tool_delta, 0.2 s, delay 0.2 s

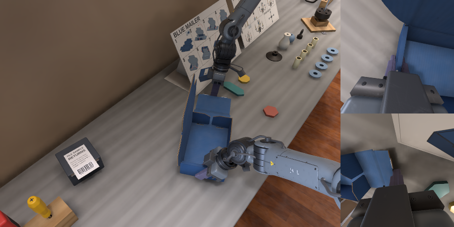R 187 802 809, -14 96 -26, 20 28 94, 0. L 100 811 433, -51 85 11, 22 1 98, 13. Base. Camera 1625, -1 75 66, 100 1 0

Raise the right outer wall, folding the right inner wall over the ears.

R503456494523508496500 L492500505500503501495 B500500500
